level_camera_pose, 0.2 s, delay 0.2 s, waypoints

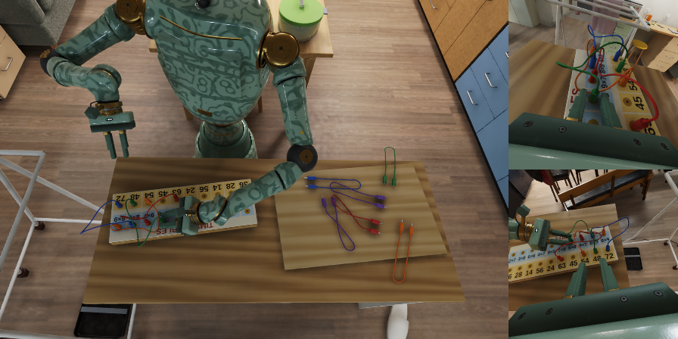R -370 773 443, 10 71 -70, -99 -1 -15, 25. L -246 914 284, -87 49 -1, -1 0 100, 25. Base. Camera 1849, 4 89 46, 100 -4 0
R408693361510571430401499485025 L438729321413549499499500600025 B500500500

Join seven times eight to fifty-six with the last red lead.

L438728321414551499499500600025
